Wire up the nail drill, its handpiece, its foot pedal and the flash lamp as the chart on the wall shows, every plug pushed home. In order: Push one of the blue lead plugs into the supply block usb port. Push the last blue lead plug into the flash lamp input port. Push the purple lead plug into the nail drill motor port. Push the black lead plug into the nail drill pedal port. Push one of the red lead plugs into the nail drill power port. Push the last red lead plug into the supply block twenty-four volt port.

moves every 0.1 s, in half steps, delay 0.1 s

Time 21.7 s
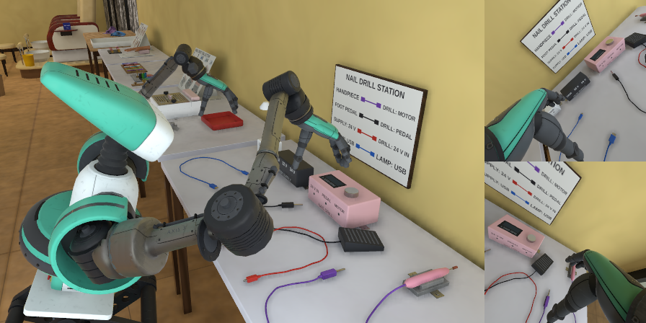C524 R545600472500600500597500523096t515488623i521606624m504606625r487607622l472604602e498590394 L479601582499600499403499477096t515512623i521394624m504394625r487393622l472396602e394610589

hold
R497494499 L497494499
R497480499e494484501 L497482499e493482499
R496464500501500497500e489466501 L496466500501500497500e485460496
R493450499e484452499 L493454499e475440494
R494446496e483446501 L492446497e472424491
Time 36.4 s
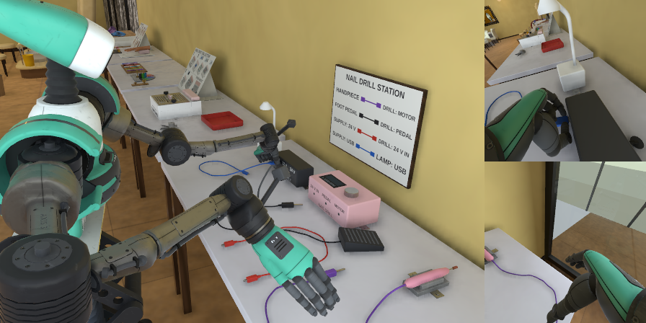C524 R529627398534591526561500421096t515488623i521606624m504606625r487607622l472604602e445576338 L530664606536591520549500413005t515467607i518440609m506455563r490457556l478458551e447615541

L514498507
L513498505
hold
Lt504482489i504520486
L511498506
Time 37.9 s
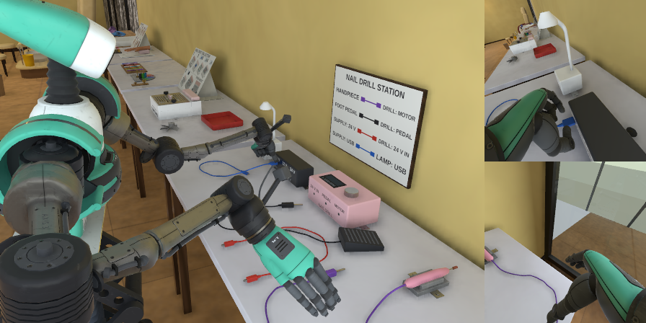C524 R529627398533591526561500421096t515488623i521606624m504606625r487607622l472604602e445576338 L526655603539591515535500406020t515478607i517429608m506456568r490458558l478459552e438625541

L467462440498532501500m500500505r500503504l501501506
L469468430500538500500t501499500i500501500m500500504r500502503e441544497
L471470430501540502500t501497500i500503500r500500505l501501504
L472472431501540502500t501497499i501503499m500500501
L472472431498540501500i500502500
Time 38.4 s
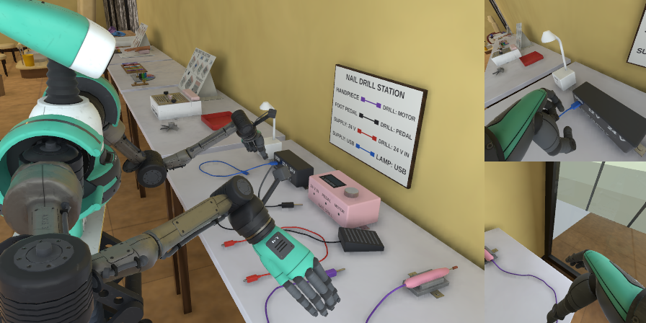C524 R529627398533591526561500421096t515488623i521606624m504606625r487607622l472604602e445576338 L518645585542591502503501400017t517476607i517431608m506457574r490460565l479461559e423636540

L472470431498540501500i500503499
L472468431500538500500i499500500
L472470431500538500500i500499500
L473470433498540501500
L473470433498540501500t500501501e471504509
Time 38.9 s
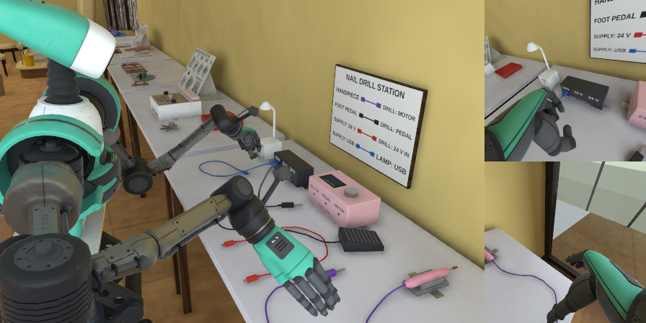C524 R529627398533591526561500421096t515488623i521606624m504606625r487607622l472604602e445576338 L511636566540591487467501406016t517475606i517431608m506457574r490460566l479461559e413640539

L473470433498540501500
L472470431500540500500
L472470431500540500500
L475468432498540501500
L475468432498540501500
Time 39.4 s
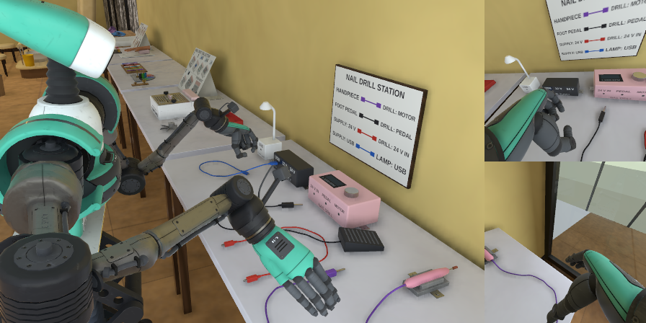C524 R529627398533591526561500421096t515488623i521606624m504606625r487607622l472604602e445576338 L503628547532591474435501424017t517475607i517431608m506457574r490460566l479461559e408641541

L475470437500538500500
L477474442500534500500
L484480457498526501500
L491486471498516501500
L495492485498508501500
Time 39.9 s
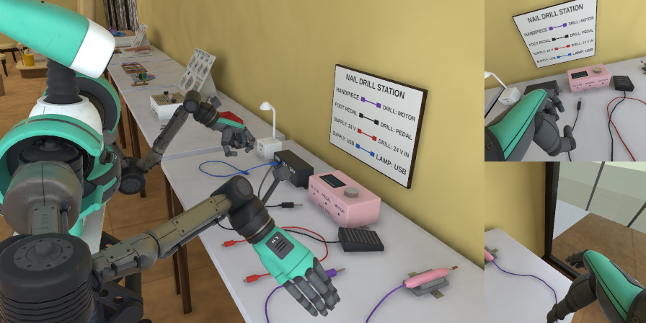C524 R529627398533591526561500421096t515488623i521606624m504606625r487607622l472604602e445576338 L498622533524591466418501443017t517475607i517431608m506457574r490460566l479461559e409641541

hold
hold
hold
B501503501
B503512505
B505524510
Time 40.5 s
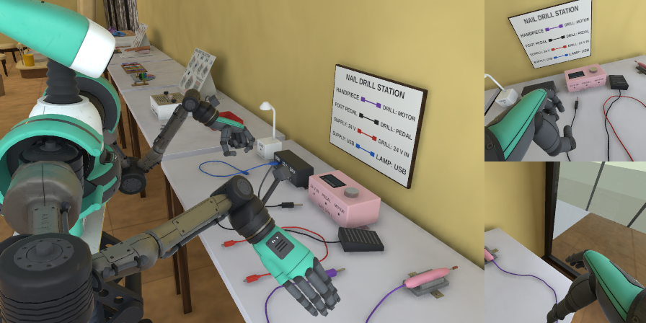C524 R530627399533591526562500421096t515488623i521606624m504606625r487607622l472604602e446576341 L497621533524591465417500444017t517475607i517431608m506457574r490460566l479461559e409641543

L501504511500500500500 B508537515
B510547519
B512554522
B512558524
B512560524
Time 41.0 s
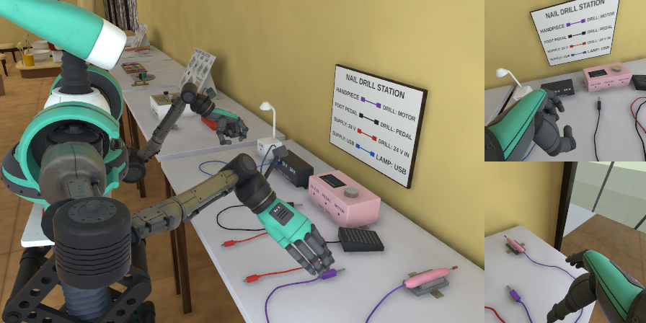C524 R533627433531591528567500426096t515488623i521606624m504606625r487607622l472604602e453576372 L491622565526591467421500439017t517475607i517431608m506457574r490460566l479461559e402641571

L497498499 B512559523
B512554522
B510546519
B508536515
B506525510
